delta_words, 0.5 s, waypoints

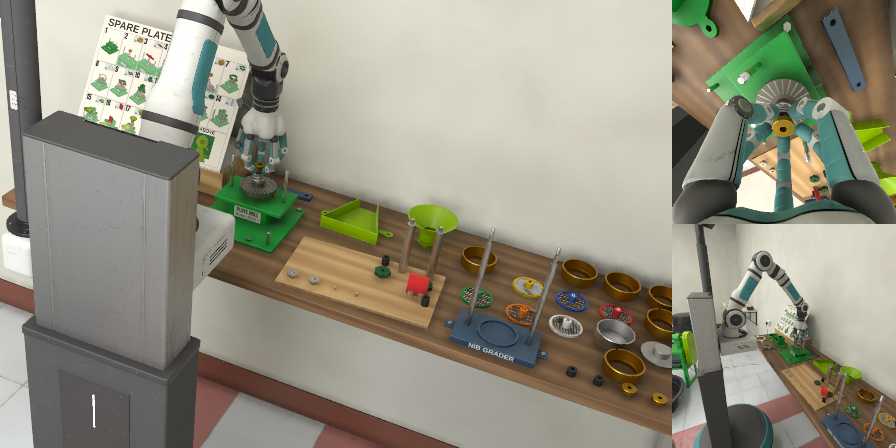R -53 977 1773, 0 100 -1, 96 -1 -29, 30, tips 0 -23 145, 22 -7 146, 13 19 146, -14 19 146, -22 -8 146. Base. Camera 1119, 7 53 84, 99 -13 0

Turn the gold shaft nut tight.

R right 0 ccw 60 tipleft 1 open 1t500499501i501500500m500500500r500500500l500500500 B500501500
